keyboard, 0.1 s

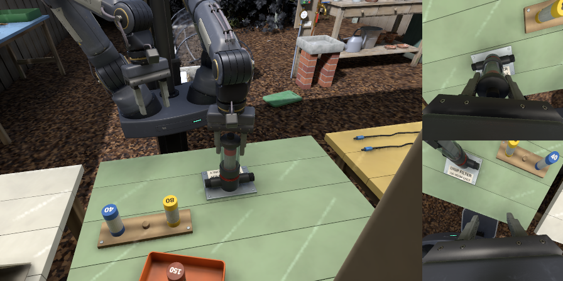R -164 327 606, 9 99 -12, -81 0 -59, 60. L 41 413 516, 0 100 0, -99 0 15, 52. Base. Camera 559, -1 60 80, 100 2 0

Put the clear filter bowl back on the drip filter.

L> e12 x10
